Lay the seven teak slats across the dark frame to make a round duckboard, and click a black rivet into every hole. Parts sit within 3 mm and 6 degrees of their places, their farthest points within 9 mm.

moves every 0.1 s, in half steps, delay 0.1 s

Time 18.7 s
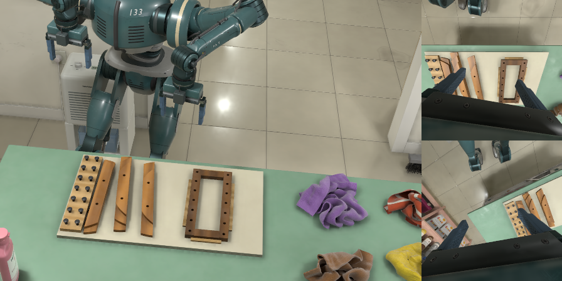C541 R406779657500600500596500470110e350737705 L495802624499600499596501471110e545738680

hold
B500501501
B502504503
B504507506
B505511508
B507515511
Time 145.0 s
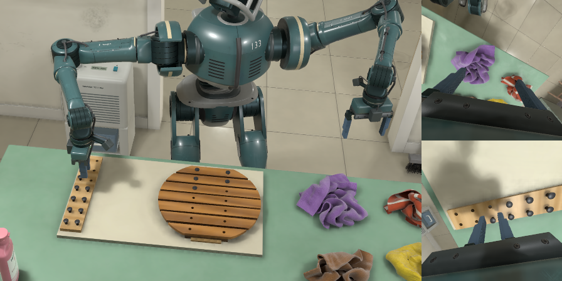C541 R419844603501600500493500400027e400783675 L634801615500600499598501519110e652737687

R492502502
hold
hold
R502500499
hold
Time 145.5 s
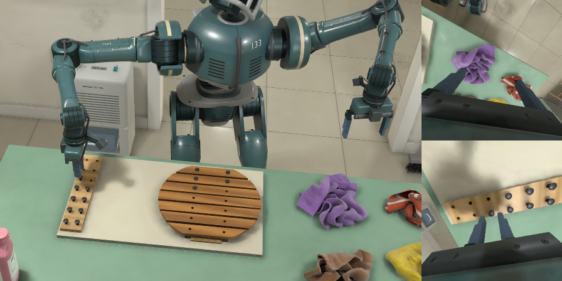C541 R417844603501600500493500400027e400784675 L634802615500600499598501519110e652737687

hold
hold
R501510502
R501522502498502501500
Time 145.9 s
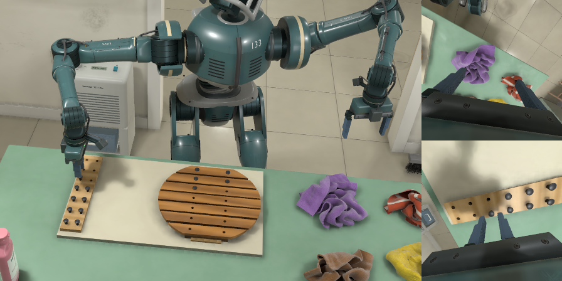C541 R418845603501600500493500400027e400784675 L634802615500600499598501519110e652737687

R500526500
R502522499
R502514499
R500508500
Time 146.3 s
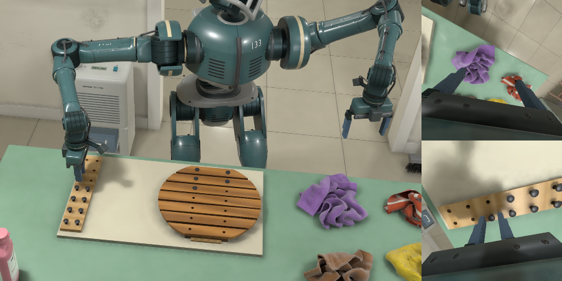C541 R418849603500600500492500400027e400783675 L634802615500600499598501519110e652737687

hold
hold
R500500500500500500480
hold
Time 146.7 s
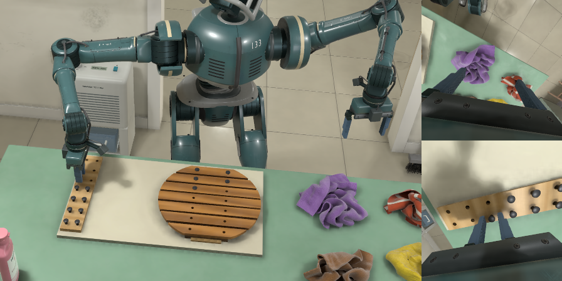C541 R418850603500600500492500400025e400783675 L634802615500600499598501519110e652737687

hold
hold
hold
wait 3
R500484500
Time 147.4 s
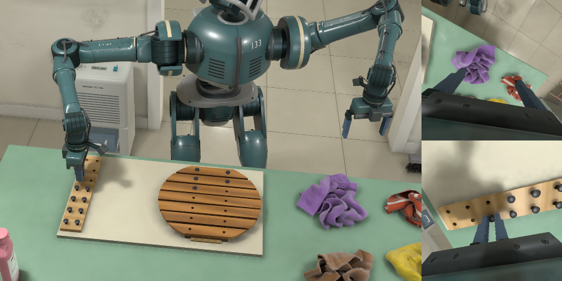C541 R418850603500600500492500400014e400783675 L634802615500600499598501519110e652737687

R502466499
R518446499
R540436497
R571456495
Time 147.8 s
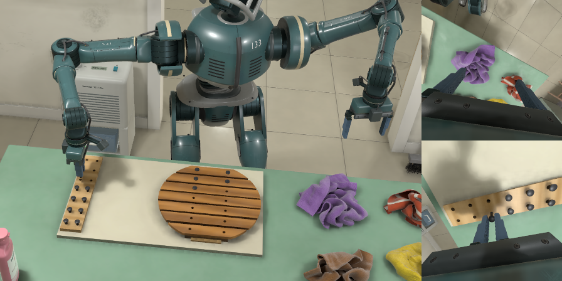C541 R420841603500600499492499400014e400783674 L634802615500600499598500519110e652737687

R595486493
R606502491
R608502490
R608502490
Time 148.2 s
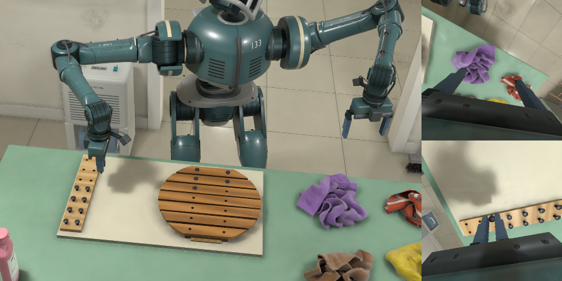C541 R441837601500600500492500400014e402779663 L634802615500600499598500519110e652737687

R609502492e529468427
R609502492
R606500491
R606504491
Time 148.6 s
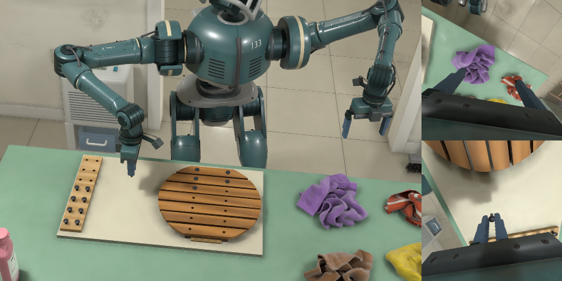C541 R464838599500600500492500400014e410772646 L634802615500600499598500519110e652737687

R609502492
R609502492e567474421
R608502490e575474426
R606502491
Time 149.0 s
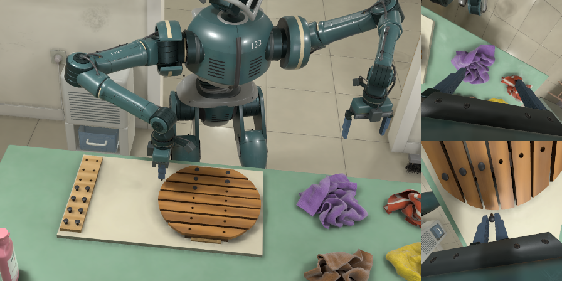C541 R487838597500600500492500400014e425767628 L634802615500600499598500519110e652737687

R606502491
R609502492
R609502492
R604502492e593496457
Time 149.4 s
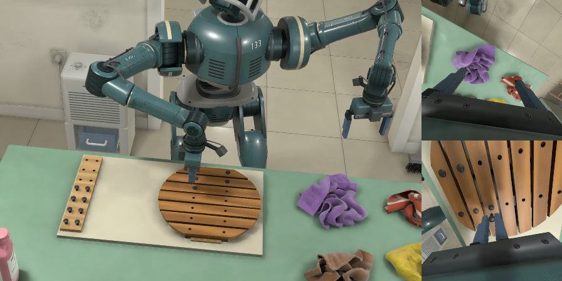C541 R511839595500600500492500400014e445766615 L634802615500600499598500519110e652738687

R597502492e589496466
R575500493
R546500496
R521500500
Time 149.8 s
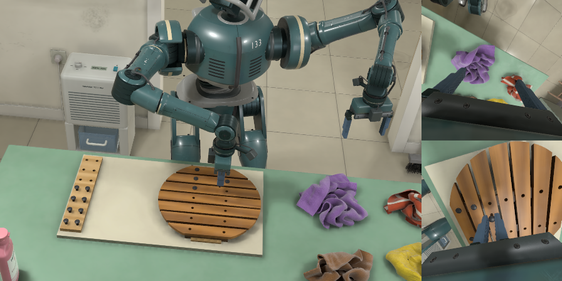C541 R529839594500600500492500400014e460765610 L634802615500600499598501519110e652737687

hold
R500500500
hold
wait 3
R503508498
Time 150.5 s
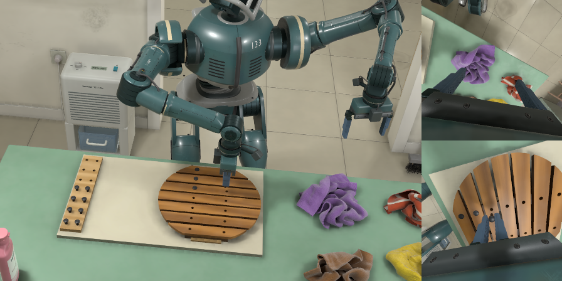C541 R531839594500600500492500400014e460766610 L634802615500600499598501519110e652737687

R507514496500498500500
R508516498
R506516499
R503516501
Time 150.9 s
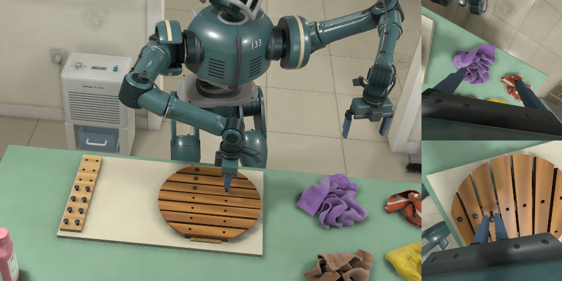C541 R532842593500600500493500400014e462767609 L634802615500600499598501519110e652737687

R500516500
R500518500
R500520500
R500518500
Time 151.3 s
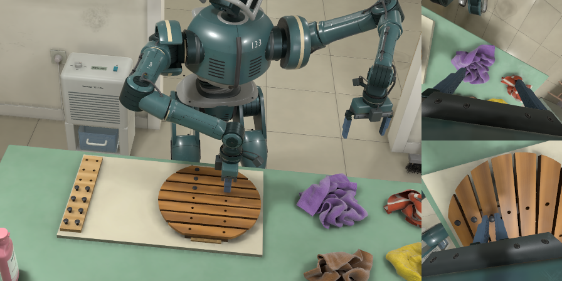C541 R532846593500600500493500400014e463769609 L634802615500600499598501519110e652737687

R499514498
hold
R499502498
hold
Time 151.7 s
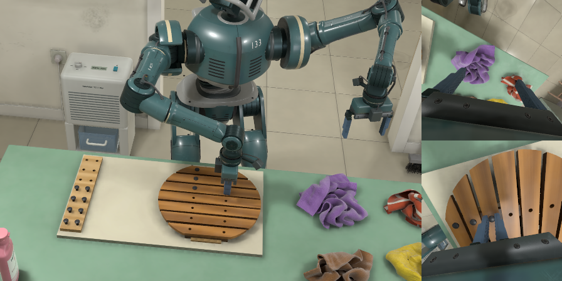C541 R532848593500600500493500400014e463770609 L634802615500600499598501519110e652737687

hold
R499500498500500500513
hold
hold
hold
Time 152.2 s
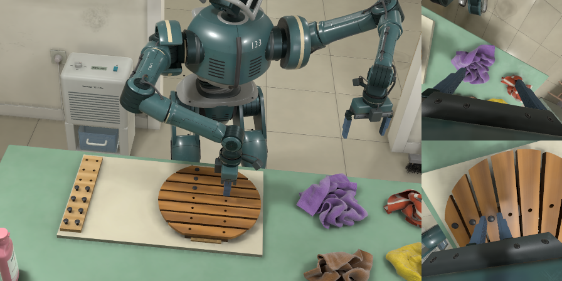C541 R532848593500600500493500400027e463770609 L634802615500600499598501519110e652737687

R500496500
R501490497
R498488489
R499492478
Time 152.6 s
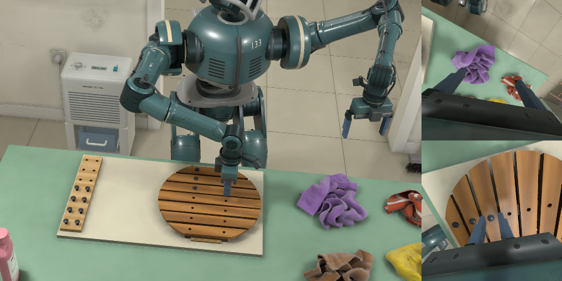C541 R532846592500600500493500400027e463770609 L634802615500600499598501519110e652737687

R499498478
R499508487
R499516494
R497526499
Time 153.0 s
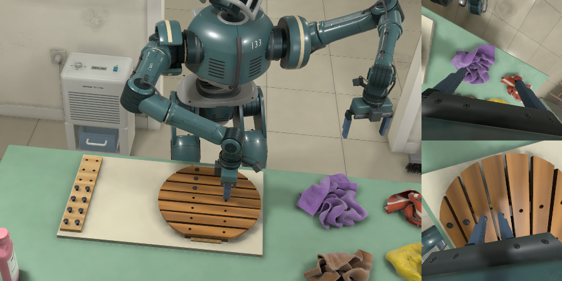C541 R532847589500600500493500400028e463771609 L634802615500600499598501519110e652737687

R496532500
R496542500
R496546500
hold
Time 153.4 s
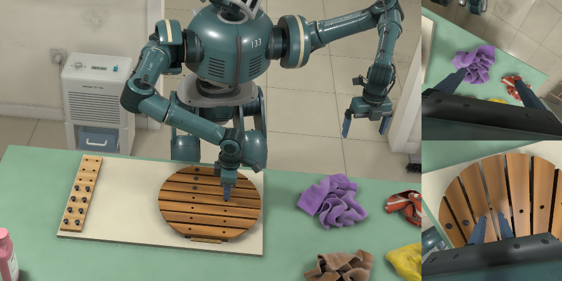C541 R532847589501600500493500400028e463771609 L634801615500600499598501519110e652737687

hold
R494514501
R487486501
R453474499e459474513
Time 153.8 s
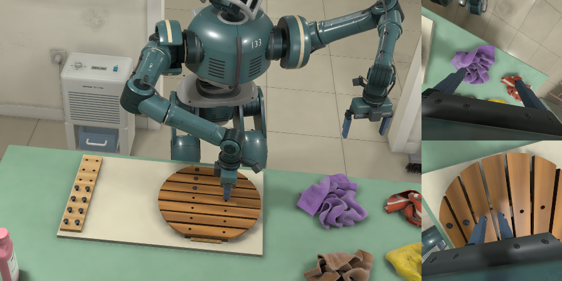C541 R531847589500600501493501400027e462771609 L634802614500600499598501519110e652738687

R422470502
R402484502
R396496501
R394502502
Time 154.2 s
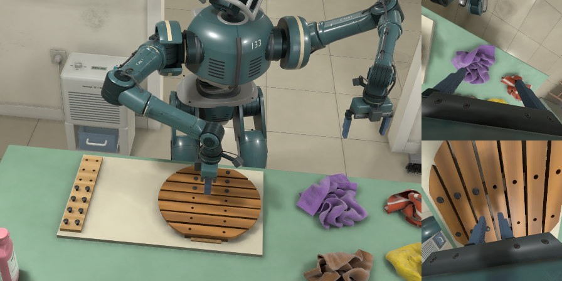C541 R511843589500600500493500400027e444768615 L634802615500600499598501519110e652737687

R394502502
R393502500
R393502500e425504558
R393502503e430504562
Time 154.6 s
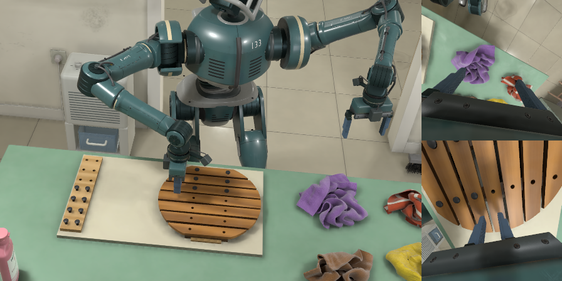C541 R488843590501600500493500400027e426769627 L634802615500600499598501519110e652737687

R394500502e437512562
R394502502e442516564
R393502500e450514564
R392502501
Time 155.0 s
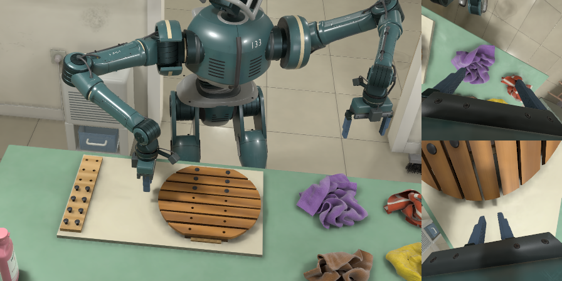C541 R465843590501600500493500400027e413772641 L634802615500600499598501519110e652737687

R394500502
R394500502
R394502502
R396502501
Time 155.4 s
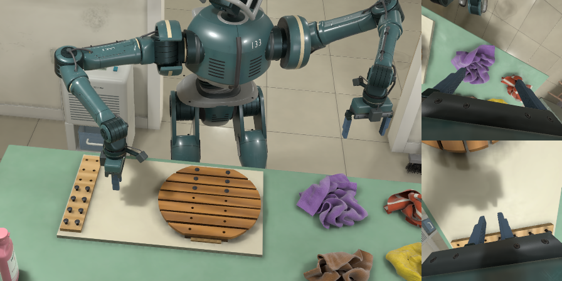C541 R442844591501600500493500400027e405776655 L634802615500600499598501519110e652737687

R403502501
R427502501
R453500499500502500500
R478500499
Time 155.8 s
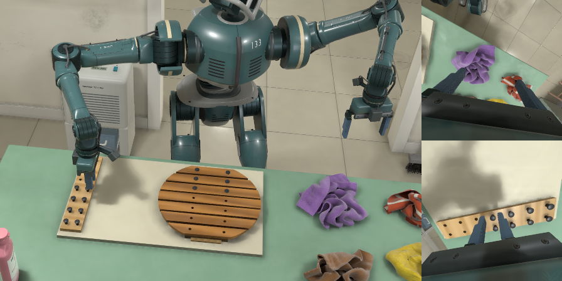C541 R426844591501600500493500400027e403778661 L634802615500600499598501519110e652737687

R493500500
hold
hold
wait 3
R501512502
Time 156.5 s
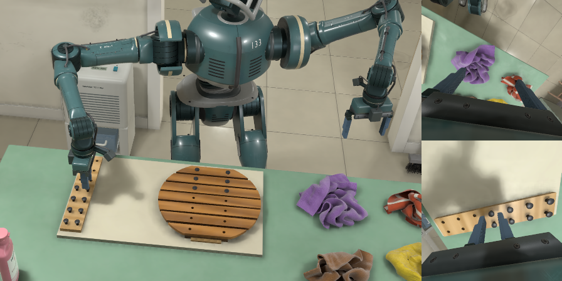C541 R425844591501600500493500400027e403778661 L634802615500600499598501519110e652737687

R501522502
R501524502
R500520500
R500516500
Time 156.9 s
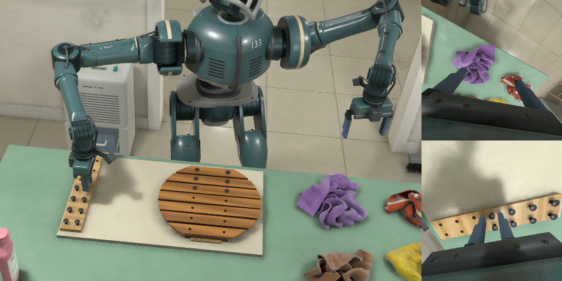C541 R425848591501600500492500400027e403779661 L634802615500600499598500519110e652737687

R500510500
hold
hold
R500500500500500500480
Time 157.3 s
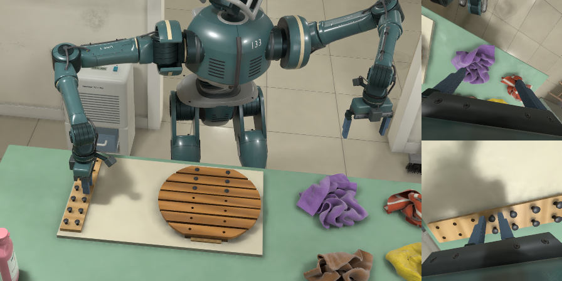C541 R425850591501600500493500400027e403779661 L634802615500600499598501519110e652737687

hold
hold
hold
hold
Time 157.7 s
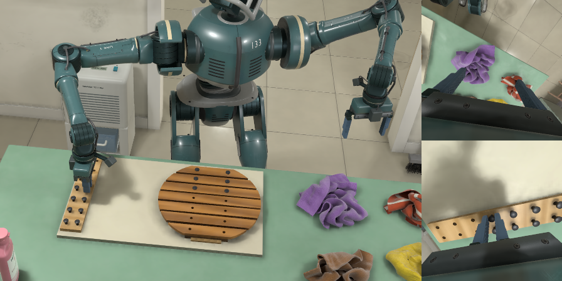C541 R425850591501600500492500400014e403779661 L634802615500600499598501519110e652737687

hold
R500482500
R504464500
R522446499
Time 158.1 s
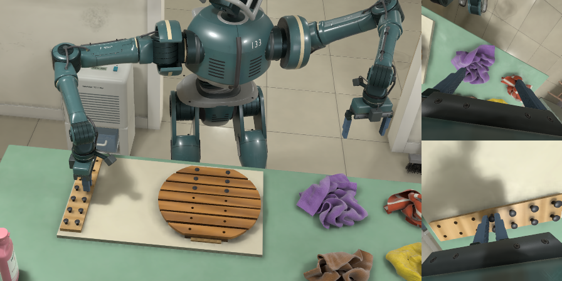C541 R425846591501600500493500400014e403779661 L634802615500600499598501519110e652737687

R545440497
R573458494
R597486492e519480454
R609502492e527474440
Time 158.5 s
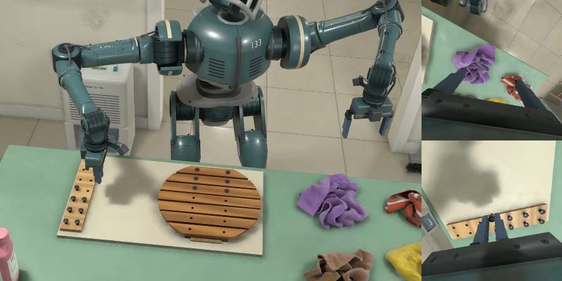C541 R440838590500600500493500400014e405776655 L634802615500600499598500519110e652737687

R611504491
R610504494500498500500
R610504494
R609504492
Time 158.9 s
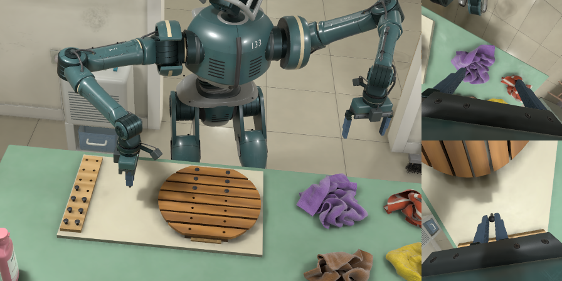C541 R464838588500600500493500400014e413771641 L634802615500600499598500519110e652737687

R609502492e557480432
R610502494e566482431
R609502492e569484436
R607502493e574488440
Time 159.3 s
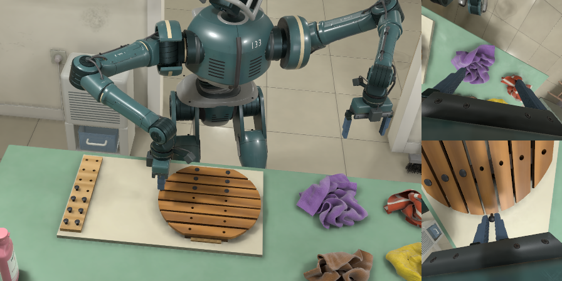C541 R488839586500600500493500400014e427767626 L634802615500600499598500519110e652737687

R600502493
R578502494
R549502497
R522502499
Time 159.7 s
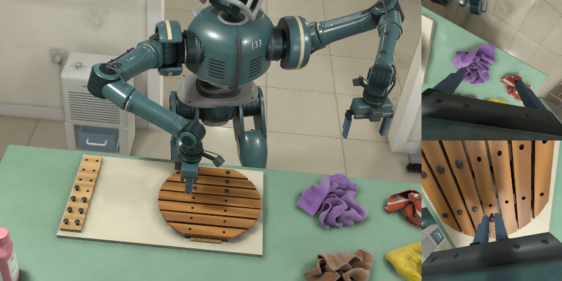C541 R505839585500600500493500400014e440767617 L634802615500600499598500519110e652737687

R506500499
hold
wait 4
R503506501
R506512499
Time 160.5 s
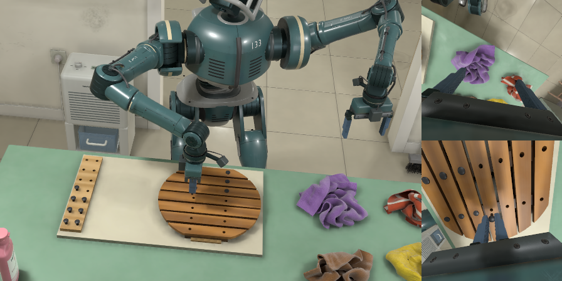C541 R505839585500600500493500400014e441767617 L634802615500600499598501519110e652737687

R506516499500502500500
R504516500
R501516502
R500518500
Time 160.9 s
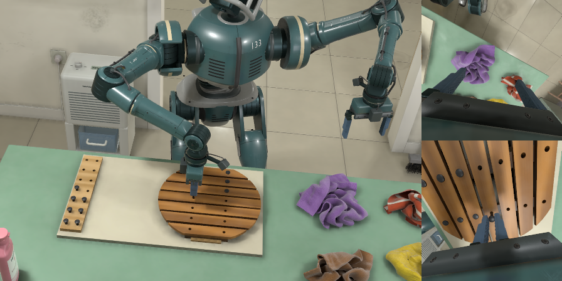C541 R507843585500600500492500400014e442768616 L634802615500600499598501519110e652737687

R500520500
R500520500
R500516500
R500512500
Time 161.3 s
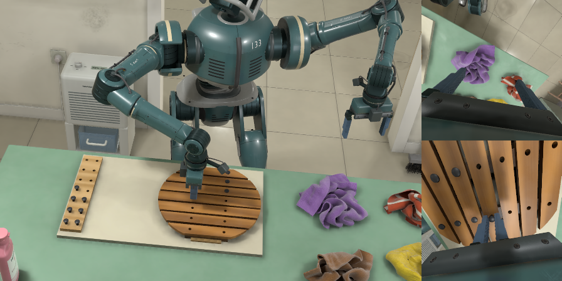C541 R507847585500600500493500400014e442770616 L634802615500600499598501519110e652737687

hold
R500502500
hold
hold
R500500500500500500513
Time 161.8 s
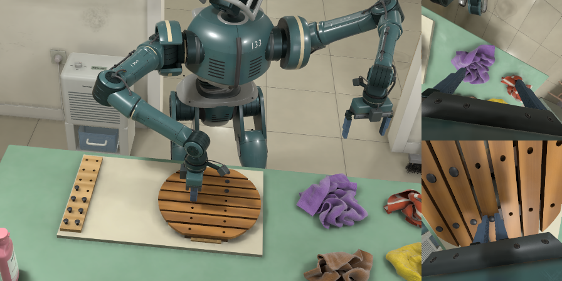C541 R507848585500600500493500400014e442771616 L634802615500600499598501519110e652737687

hold
hold
hold
R499496498
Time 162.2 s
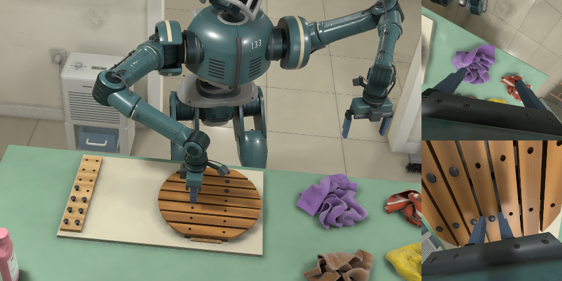C541 R507848585500600500493500400027e442771616 L634802615500600499598501519110e652737687

R500490496
R500488488
R499492478
R499498478
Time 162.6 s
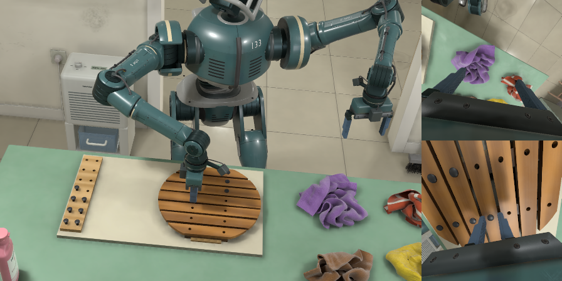C541 R507846583500600500493500400027e443770615 L634802615500600499598501519110e652737687

R499508487
R499518494
R497526499
R497534502
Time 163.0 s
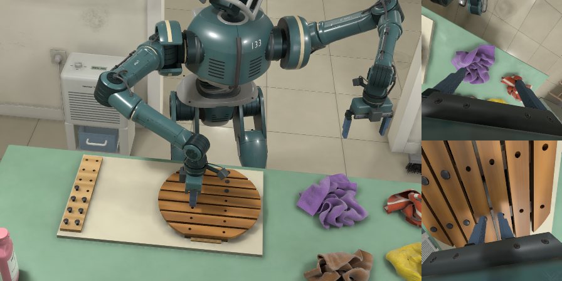C541 R506847580500600500493500400027e444771615 L634802615500600499598501519110e652737687

R495544503500500500500
R493548504
hold
hold
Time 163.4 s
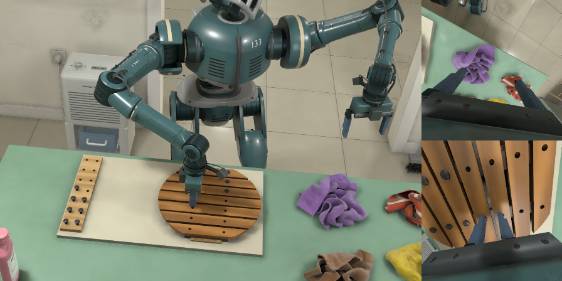C541 R506847580501600500493500400027e443772615 L634802615500600499598501519110e652737687

hold
hold
R492514502e497496502
R484484505e489478509
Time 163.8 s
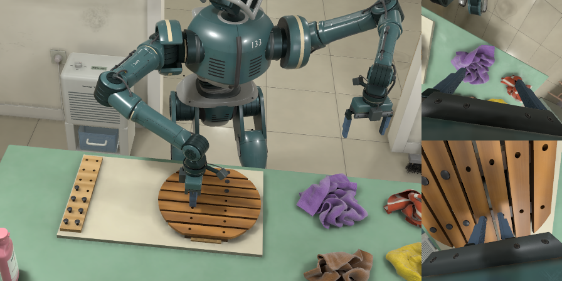C541 R506847581501600501493501400026e443771615 L634802615500600499598501519110e652737687

R448472507
R416470510
R393488512
R387500513
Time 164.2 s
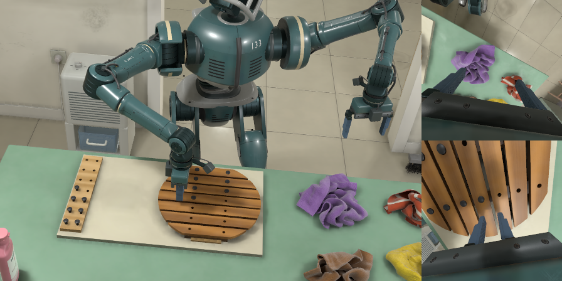C541 R490843583501600500493500400027e430769623 L634802615500600499598501519110e652738687

R387500513
R387500513
R387502513
R387504513e446512571
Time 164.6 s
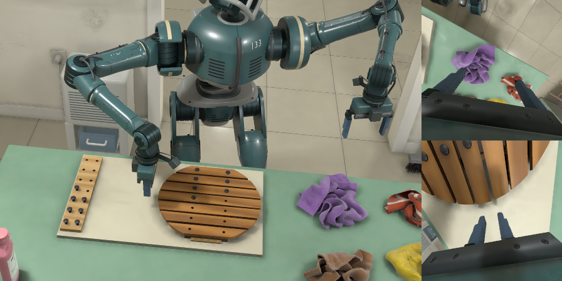C541 R466843586501600500493500400027e415772639 L634802615500600499598501519110e652738687

R387502513e456510567
R387502513
R387502513
R387500513
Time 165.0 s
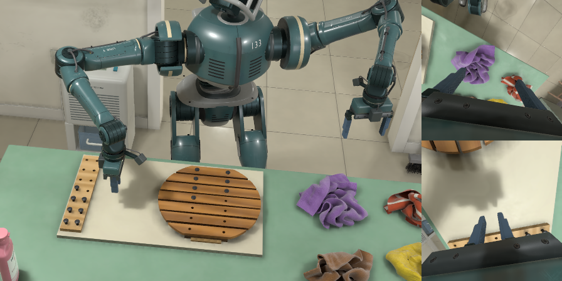C541 R441844589501600500493500400027e406776654 L634802615500600499598501519110e652738687

R390500514
R396502512
R422502509
R448502507
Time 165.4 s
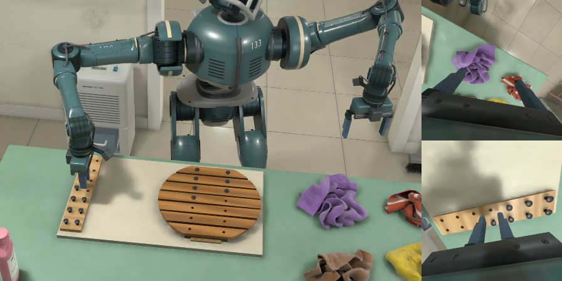C541 R420844591501600500493500400027e402779663 L634802615500600499598501519110e652738687

R476502502
hold
R500500500
R500500500
hold
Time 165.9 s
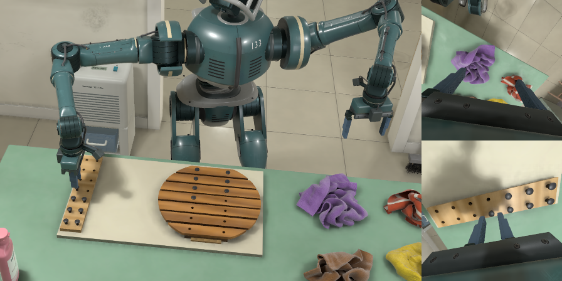C541 R416844592501600500493500400027e402780665 L634802615500600499598501519110e652738687

hold
hold
R500510500
R500522500
R501526502
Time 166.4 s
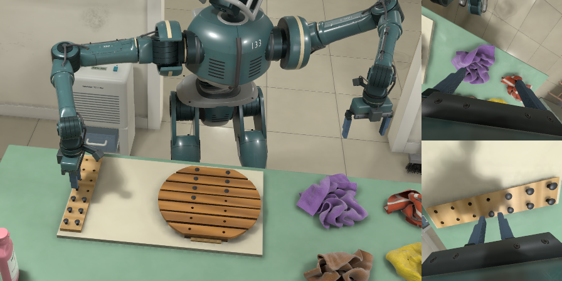C541 R416846592501600500493500400027e402780664 L634802615500600499598501519110e652737687

R502522499
R500514500
R500508500
hold
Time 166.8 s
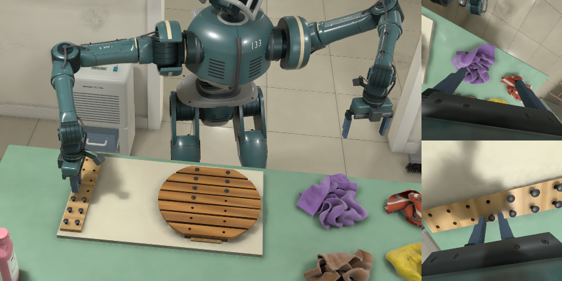C541 R417849592501600500493500400027e402780664 L634802615500600499598500519110e652737687

hold
R500500500500500500480
hold
hold
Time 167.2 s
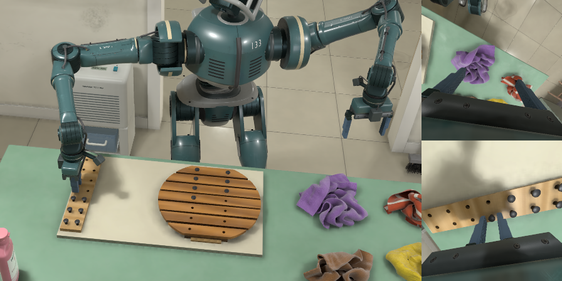C541 R417850592501600500493500400015e402780664 L634802615500600499598501519110e652738687

hold
hold
hold
R500484500
R503466498
